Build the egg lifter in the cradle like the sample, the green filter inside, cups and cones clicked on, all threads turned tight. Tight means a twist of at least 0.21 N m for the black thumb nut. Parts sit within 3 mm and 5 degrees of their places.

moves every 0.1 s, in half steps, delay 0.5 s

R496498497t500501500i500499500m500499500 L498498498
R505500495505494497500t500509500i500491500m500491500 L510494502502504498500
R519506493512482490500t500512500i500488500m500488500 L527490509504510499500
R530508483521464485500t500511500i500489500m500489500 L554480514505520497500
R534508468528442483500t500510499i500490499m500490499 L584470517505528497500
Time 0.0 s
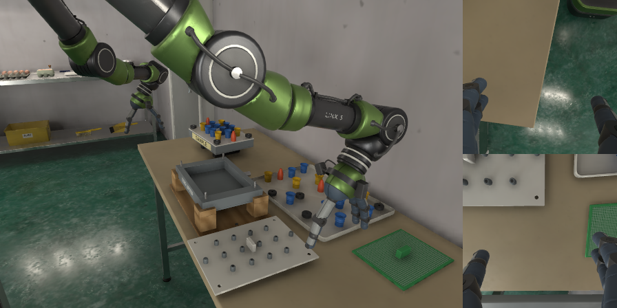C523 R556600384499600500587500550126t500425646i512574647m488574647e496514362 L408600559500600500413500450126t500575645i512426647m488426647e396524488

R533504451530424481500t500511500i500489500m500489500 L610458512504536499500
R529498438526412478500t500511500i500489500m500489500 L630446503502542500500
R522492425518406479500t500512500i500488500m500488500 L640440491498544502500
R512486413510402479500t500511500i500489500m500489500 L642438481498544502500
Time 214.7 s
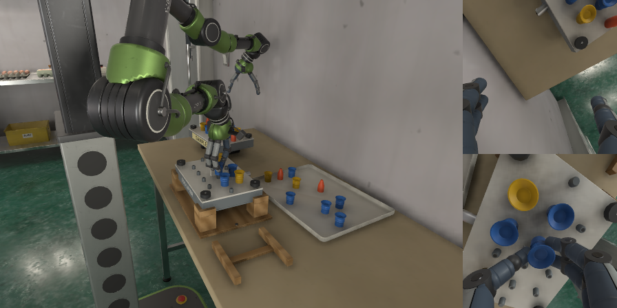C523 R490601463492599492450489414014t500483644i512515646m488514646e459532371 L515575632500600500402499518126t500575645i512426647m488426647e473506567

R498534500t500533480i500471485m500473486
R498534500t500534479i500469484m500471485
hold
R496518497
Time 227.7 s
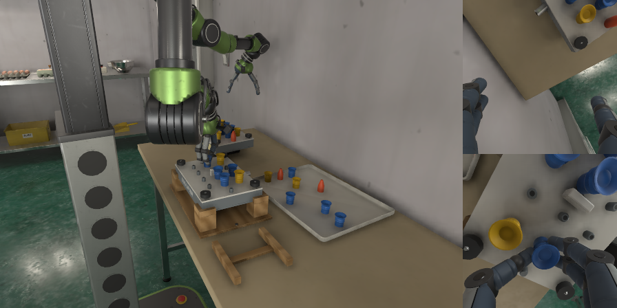C523 R480604486494599488458487410012t500488642i512518647m488516646e473542391 L515575632499600500402499518126t500575645i512426647m488426647e473506567

R498496498t500491501i500507500m500509500
R498476498t500487502i500508499m500511500
R502450498t500490502
R516426501502512500500t500494502i500503500m500504500
R535414508502528500500t500497501
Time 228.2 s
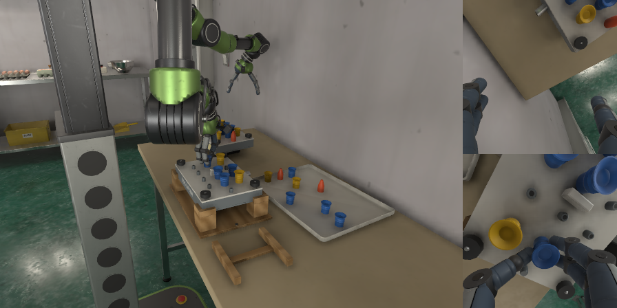C523 R480604486494599488457487411018t500485643i512521647m488518646e473542391 L515575632500600500402499518126t500575645i512426647m488426647e473506567

R566430518502554498500i500499500m500499500
R593454527500574498500i500499500
R612476532500590498500
R620486534500596498500
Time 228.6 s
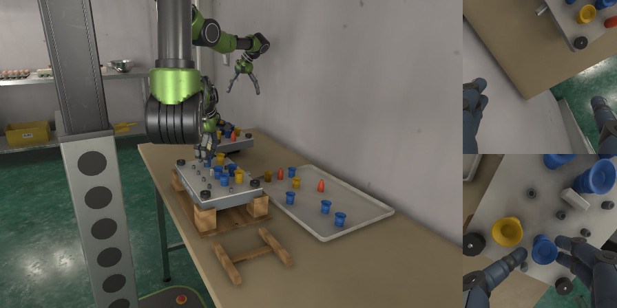C523 R481598487494599488456487411039t500473645i512529646m488529646e473542391 L515575632500600500402499518126t500575645i512426647m488426647e473506567

R622492534501598496500
R624496535501598496500
R624498535501598496500
R624500535501600496500
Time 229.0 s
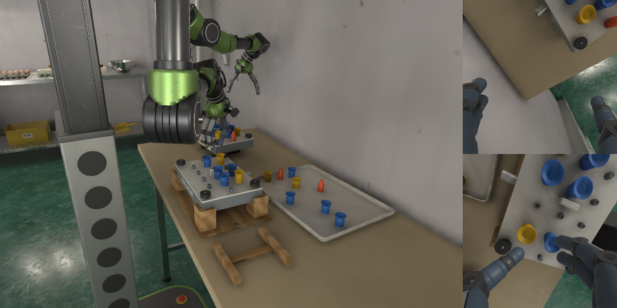C523 R494589491490599492428487432040t500471645i512528647m488528646e471543399 L515575632500600500402500518126t500575645i512426647m488426647e473506567

R622504534499600496500
R622508534499598496500
R622518534499598496500
R621530536499598496500
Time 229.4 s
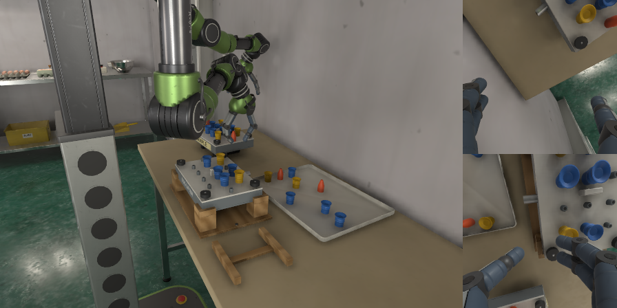C523 R511588496488599497405488473040t500471645i512528647m488528646e473545414 L515575632500600500402500518126t500575645i512426647m488426647e473506567

R620550534498598498500
R616572533498594498500
R599596526498580498500
R576610520498562498500
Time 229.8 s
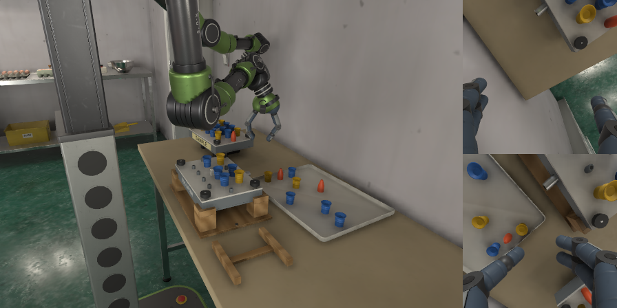C523 R531589503490599503405489528040t500471645i512528647m488528646e482543431 L515575632500600500402500518126t500575645i512426647m488426647e472506567

R545604510498538498500
R522584502500522498500
R507552497
R501526496
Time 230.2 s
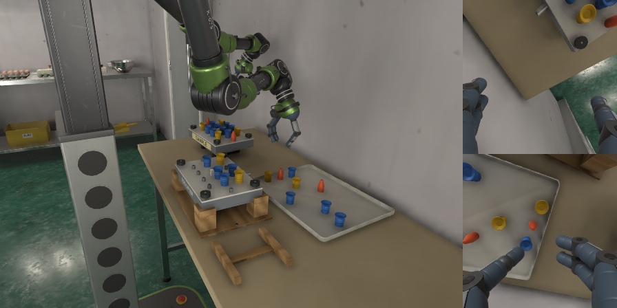C523 R552600510494600507436491577040t500471645i512528647m488528646e496537448 L515575632500600500402500518126t500575645i512426647m488426647e472507567

R499508496
hold
hold
hold
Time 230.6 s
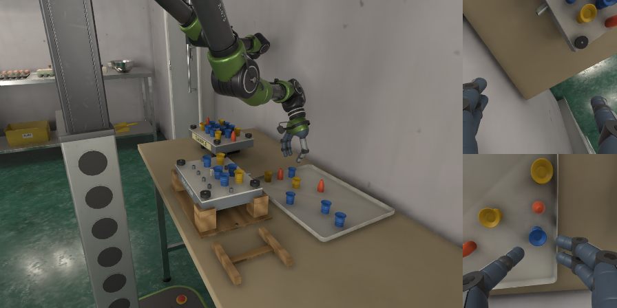C523 R558615512496600507451492587040t500471645i512528647m488528646e503531456 L515575632500600500402499518126t500575645i512426647m488426647e472507566

R500518498
R500538498
R500554498498498500500
R499554496
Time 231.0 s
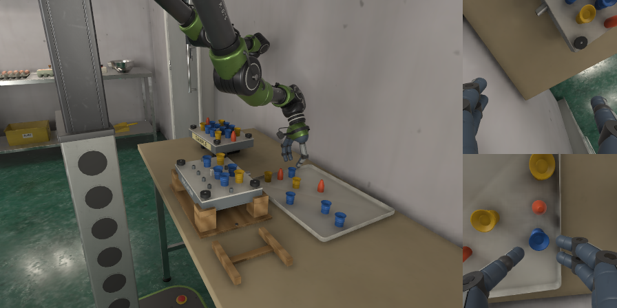C523 R558617512496600507451492587040t500471645i512528647m488528646e503530457 L515575632500600500402499518126t500575645i512426647m488426647e472507567

R499538496
hold
hold
hold
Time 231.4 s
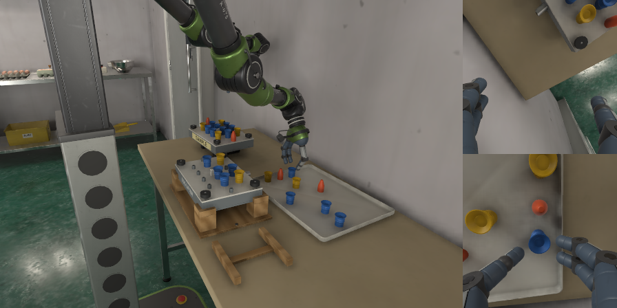C523 R559623512496600507451492587040t500471645i512528647m488528646e505528459 L515575632500600500402500518126t500575645i512426647m488426647e472507567

hold
hold
hold
R498498498t500504500i500496500m500496500
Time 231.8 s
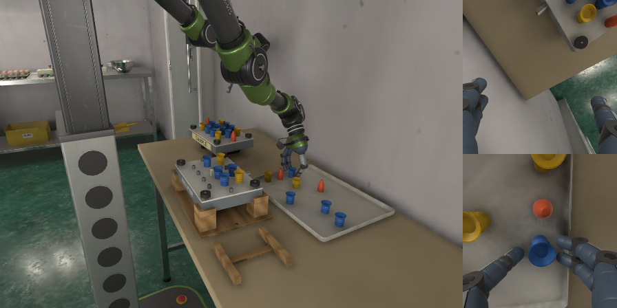C523 R559627512496600506450493587040t500471645i512528647m488528646e508525463 L515575632500600500402499518126t500575645i512426647m488426647e472507566

R498498498500502500500i500495500
Rt500504500i500495500m500495500
Rt500504500i500495500m500495500
Rt500504500i500495500m500496500
Rt500504500i500495500m500496500
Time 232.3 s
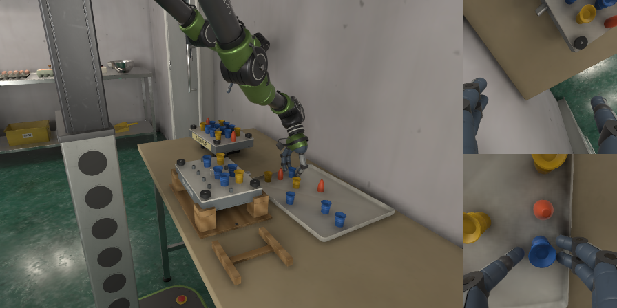C523 R559627512496600506450493586040t500471645i512528647m488528646e508525463 L515575632500600500402499518126t500575645i512426647m488426647e472507567

Rt500504500i500495500m500496500
Rt500504500i500495500m500496500
Rt500504500i500495500m500496500
R499494496t500499500i500499500m500496500
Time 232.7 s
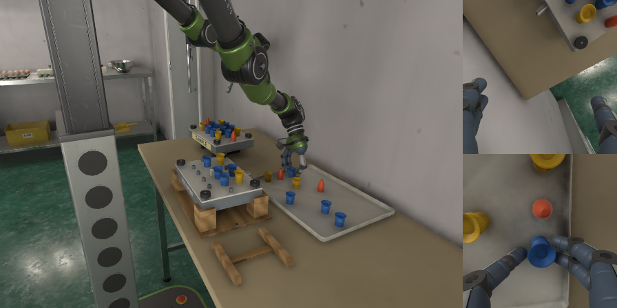C523 R559627512496600506451493587029t500477645i512522647m488522646e508524464 L515575632500600500402500518126t500575645i512426647m488426647e472507566

R497476495t500499500m500496500
R495452495502496498500i500500499m500496500
R484420489502492498500m500495500
R471394482500486500500t500504499i500496499m500497499
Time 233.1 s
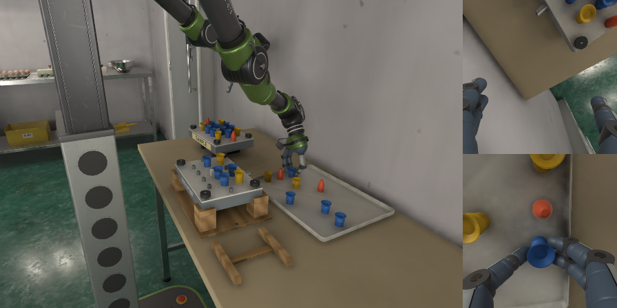C523 R559627512496600506451493587019t500481645i512517647m488517646e508524464 L515575632500600500402499518126t500575645i512426647m488426647e472507566

R445380470500478500500t500517493i500487495m500489495
R420380457500466500500t500528486i500478491m500480490
R395396442500454500500t500531482i500475488m500477488
R376418433500446500500t500529484
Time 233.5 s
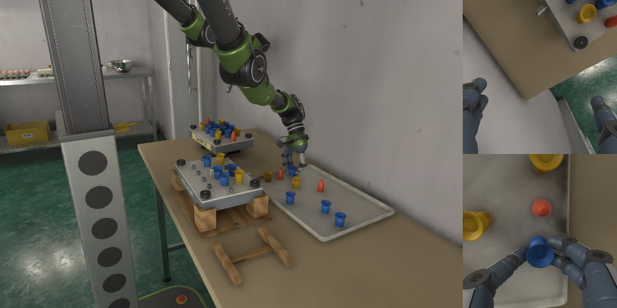C523 R558623512496600506450493586019t500479646i512517647m488514647e504530458 L515575632499600500402499518126t500575645i512426647m488426647e472507567

R361444426498440500500i500474488
R355464423498436500500t500527486 L499496496
R351480422498434502500
R351490422500432502500
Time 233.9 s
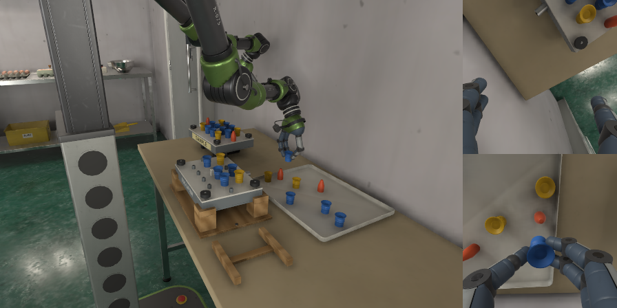C523 R550604507496600506439492579013t500483644i512516646m488512646e491539443 L515575632499600500402499518126t500575645i512426647m488426647e472507567

R350498422500432502500
R351502422500432502500
R359506426500436502500
R368510429500440502500
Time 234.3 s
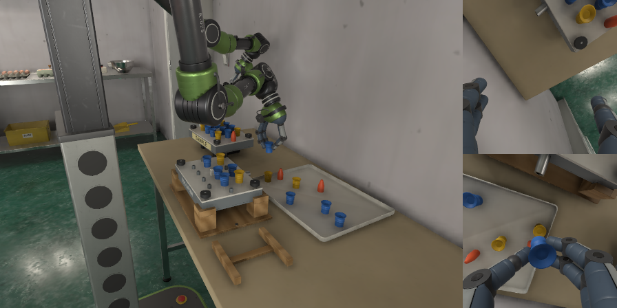C523 R528595496495600504417493555013t500484643i512516646m488512646e477545423 L515575632500600500402499518126t500575645i512426647m488426647e472506567

R394516444500452502500
R422522457502464502500
R454518475
Rt500525488i500475488m500479490
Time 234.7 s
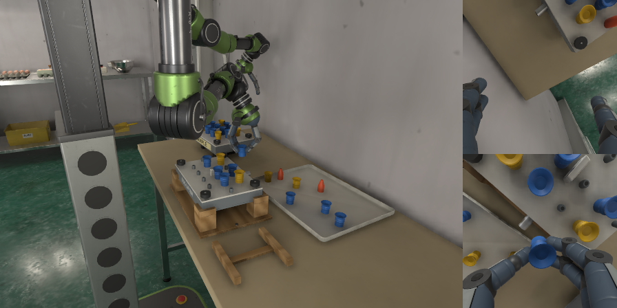C523 R501595482493600501401493516013t500484643i512516646m488512645e471543400 L515575632500600500402499518126t500575645i512426647m488426647e473506567

Rt500519492i500479491m500483492
Rt500518493i500480492m500484493
hold
hold
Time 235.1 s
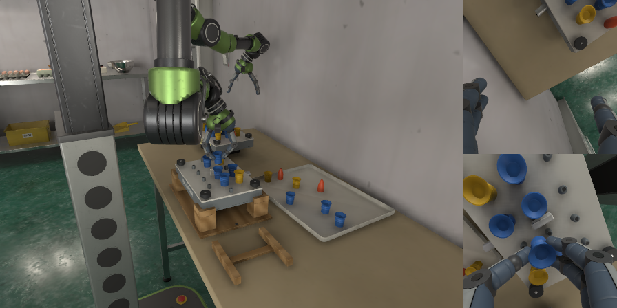C523 R487597475493600500400493494013t500484643i512516646m488512645e474540387 L515574632500600500402499518126t500575645i512426647m488426647e473506567

R498500498
hold
R498502498
hold
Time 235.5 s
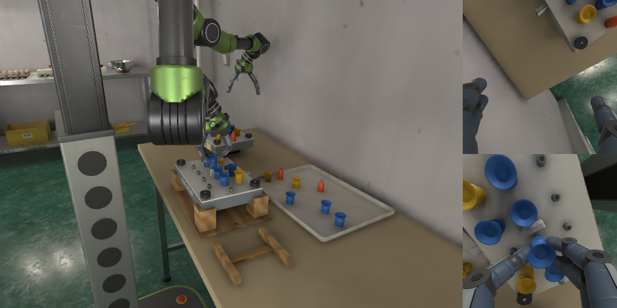C523 R486598474492600500401492492014t500483644i512516646m488512646e475540386 L515575632500600500402499518126t500575645i512426647m488426647e473506567

hold
hold
R496504499500500502500
R496510501t500524488i500477489m500482491
R496516501t500525488m500481491
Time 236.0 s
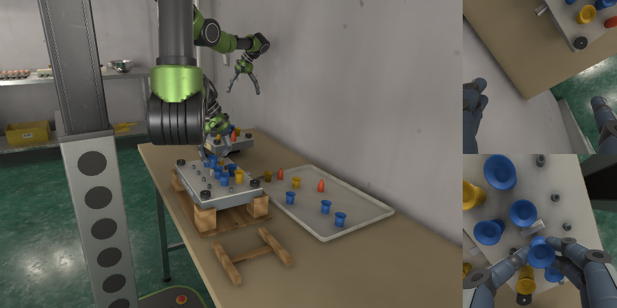C523 R486599474492600500401492492014t500483644i512515646m488512645e475540386 L515575632500600500402499518126t500575645i512426647m488426647e473506567

R498520502500500502500i500476489
R498522500
R500522498
R500522498t500526487i500475488m500479490
R500526498t500530484i500472486m500476488
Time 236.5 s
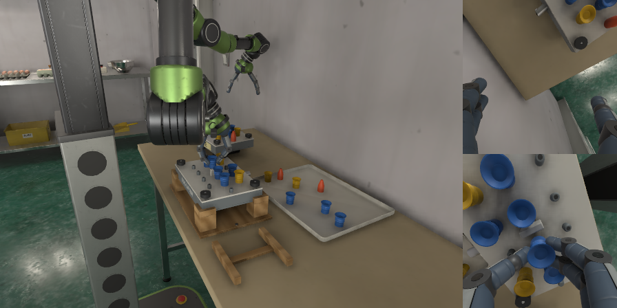C523 R485600474491600500401491492013t500483644i512515646m488512645e475540387 L515574632500600500402499518126t500575645i512426647m488426647e473506567

R498530498t500533481i500469483m500473485
R499532496t500534480i500468482m500472484
Rt500535478i500470485m500473485
R498522498
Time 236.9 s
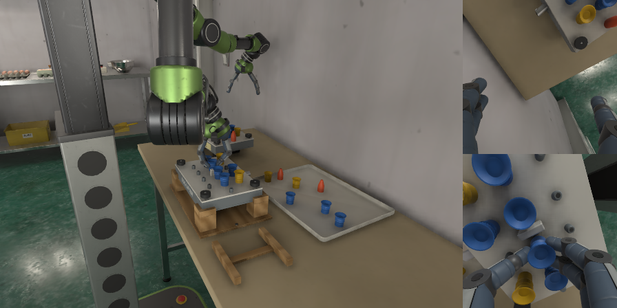C523 R485603475491600499401491492013t500484644i512515646m488511645e474540387 L515574632500600500402499518126t500575645i512426647m488426647e473506567

R498508498
R496494497
R496492497
hold
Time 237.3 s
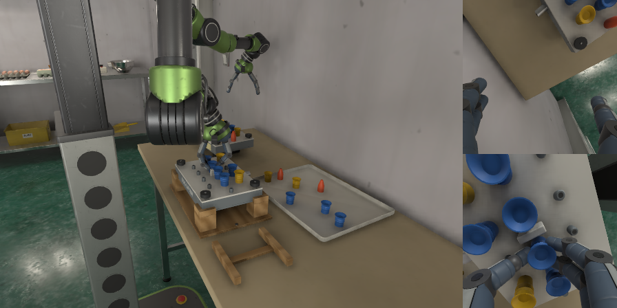C523 R485605475491600500401491492011t500485643i512515645m488511645e474540387 L515574631500600500402500518126t500575645i512426647m488426647e473506567

hold
Rt500531482i500471486m500475487
Rt500534479i500469484m500473484
hold
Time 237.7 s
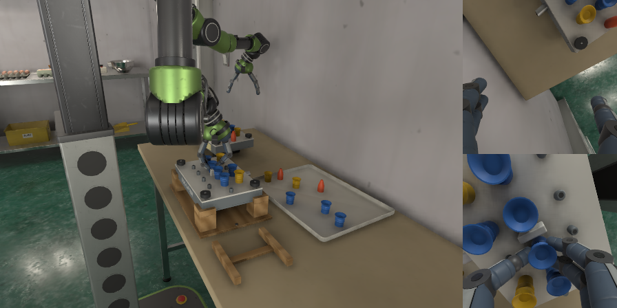C523 R486604475490600499401490492012t500485643i512516646m488511645e474541387 L515575632499600500402499518126t500575645i512426647m488426647e473506567

R498496498t500519491i500483493m500485493
R498498498t500500499i500499500m500499500
R498500498t500499500i500501500m500501500
Rt500498500i500503500m500502500
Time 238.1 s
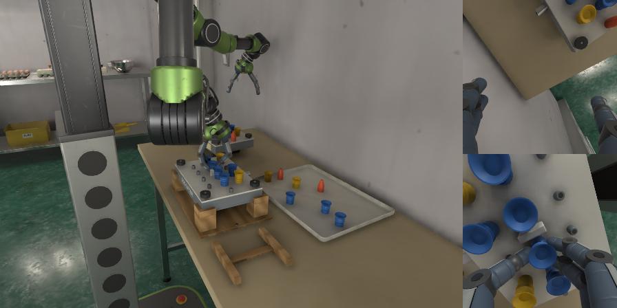C523 R485604475490600499401490492012t500485643i512516646m488511645e474541387 L515574632499600500402499518126t500575645i512426647m488426647e473506567

Rt500498500i500504500m500504500
Rt500492501i500508500m500513500
R498486498t500488501i500510500m500517500
R498464498t500491502i500507501m500513501
R509436496t500496501i500504500m500506500
R528416491i500501500m500501501
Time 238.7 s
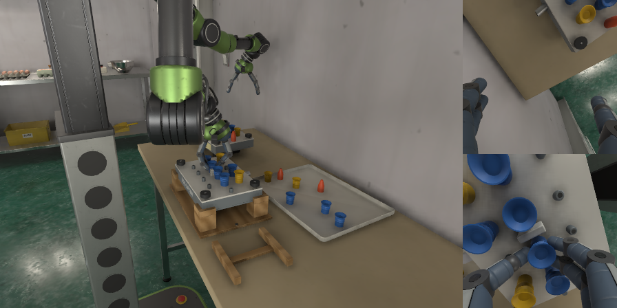C523 R485604475491600499401491492017t500481643i512519646m488513646e474540387 L515574632500600500402499518126t500575645i512426647m488426647e473506567

R564420481
R605440468498502498500
R637466460498504498500
R657482455498506498500
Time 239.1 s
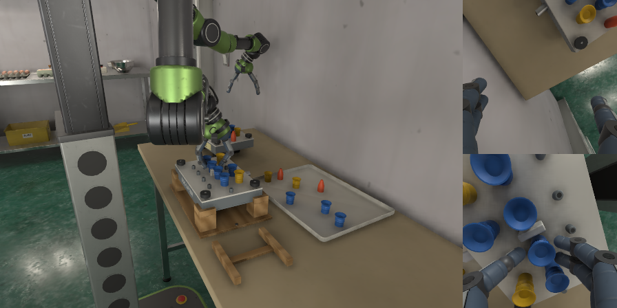C523 R485601475490600499401490492040t500471645i512528647m488528646e474540387 L515574632500600500402499518126t500575645i512426647m488426647e473506567

R665490453501506496500
R667494453
R667500451501504496500
R667504451499506496500
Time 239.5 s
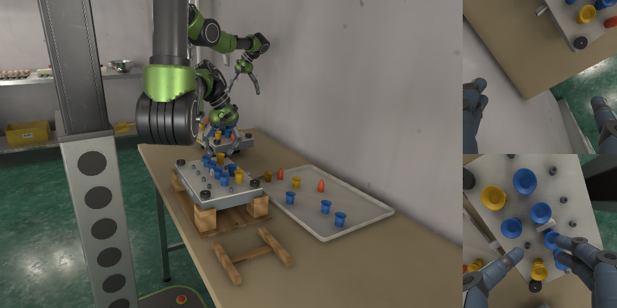C523 R497590472490600499401490492040t500471645i512528646m488528647e467540387 L515575632500600500402500518126t500575645i512426647m488426647e473506567

R667514451
R665524453499506496500
R659544454
R650564456501504496500
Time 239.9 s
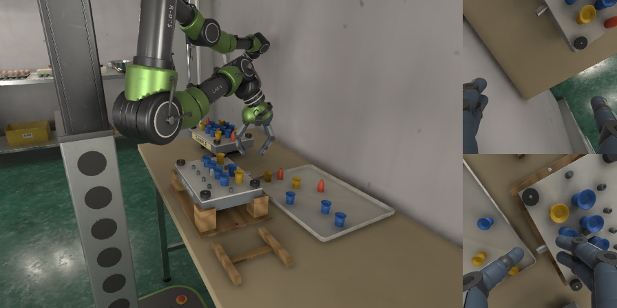C523 R526588464490600500401490495040t500471645i512528646m488528647e459542398 L515574632500600500402500518126t500575645i512426647m488426647e473506567

R629588462
R601608470500504498500
R569612480
R539598489
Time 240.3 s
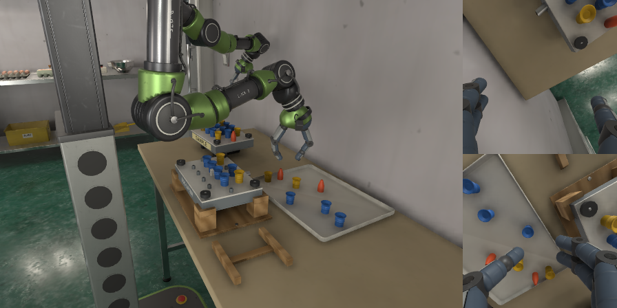C523 R550590458491600500400491498040t500471645i512528646m488528647e467545412 L515575632500600500402500518126t500575645i512426647m488426647e473506567

R517572495
hold
hold
R498504500500500498500
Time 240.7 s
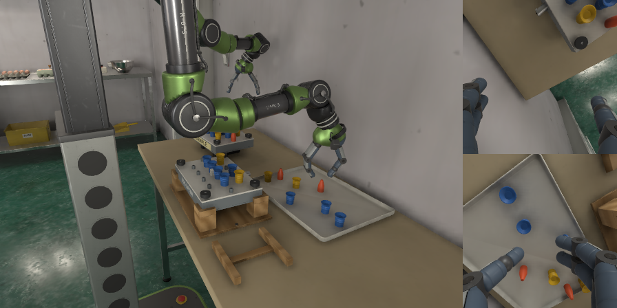C523 R571607452491600500400491500040t500471645i512528646m488528647e479545418 L515575632500600500402499518126t500575645i512426647m488426647e472507567

hold
hold
R500514498
R500526498
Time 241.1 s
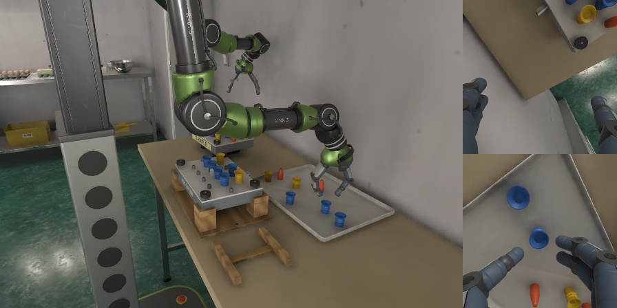C523 R574616452492600500400492500040t500471645i512528646m488528647e481545419 L515575632500600500402499518126t500575645i512426647m488426647e472507567

R500540498
R500544500
R498544500
R498540500
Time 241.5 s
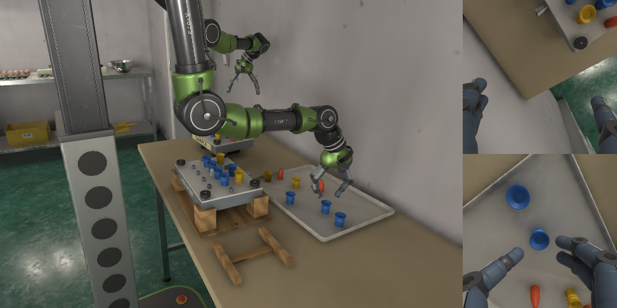C523 R574616452492600500400492500040t500471645i512528646m488528647e481545419 L515575632499600500402499518126t500575645i512426647m488426647e472506567

R498528498
hold
hold
hold
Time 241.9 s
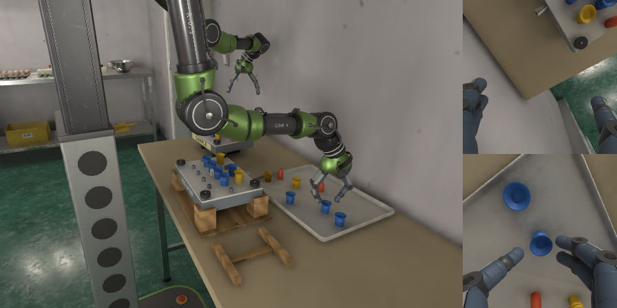C523 R574622452492600500400492500040t500471645i512528646m488528647e483544420 L515574632500600500402499518126t500575645i512426647m488426647e472506567

hold
Rt500503500i500496500m500495499
R498498500500502500500t500504500m500494499
Ri500495500m500495500
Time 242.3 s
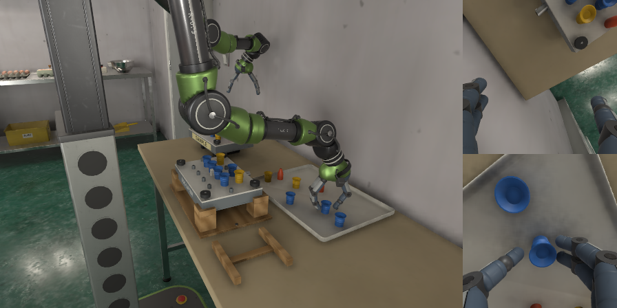C523 R574627452492600500400492500040t500471645i512528646m488528647e484544420 L515575632500600500402499518126t500575645i512426647m488426647e472506567

R498498500500500500500t500504500i500495500m500496500
Rt500504500i500496500m500496500
R500500498i500496500m500495500
Rt500504500i500496500
Rt500504500i500496500m500496500
Ri500496500m500496500
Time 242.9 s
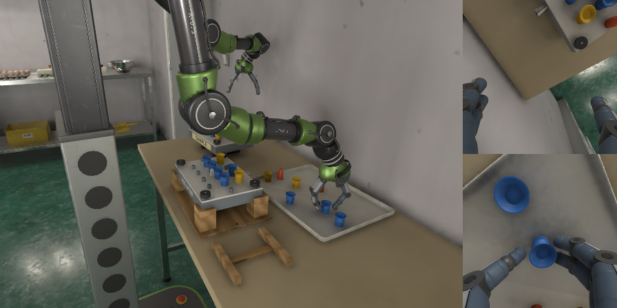C523 R574627452492600500400492501032t500475645i512524646m488523646e484544420 L515575632499600500402499518126t500575645i512426647m488426647e472506567

R498494498t500504500i500496500m500496500
R498474498t500499500i500501500m500496500
R496446499i500501500m500495500
R492406501500498500500t500506498i500494498m500496498
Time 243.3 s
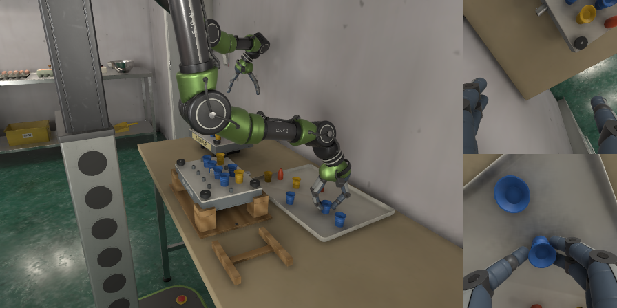C523 R574627452492600500400492501022t500479645i512519646m488518646e484544420 L515575632500600500402499518126t500575645i512426647m488426647e472506567

R481374505500496500500t500519493i500485495m500488495
R455358514500492500500t500527488i500480492m500483492
R426358525500488500500t500527486i500478491m500481491
R390382537500482500500t500528484i500476489m500478489
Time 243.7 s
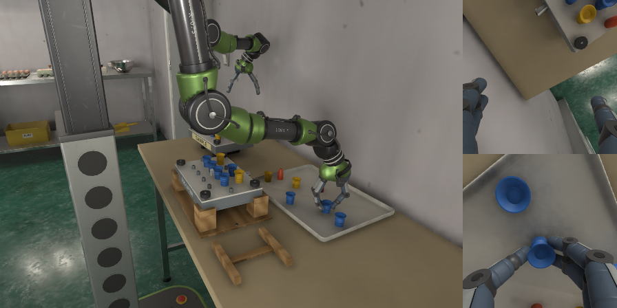C523 R574625452492600500400492501019t500480645i512518647m488515647e483544420 L515575632499600500402499518126t500575645i512426647m488426647e472506567

R364410546500478502500t500528484i500474488m500477489
R344446553500476502500
R335472558500474502500t500527485i500473487
R331490559500472502500
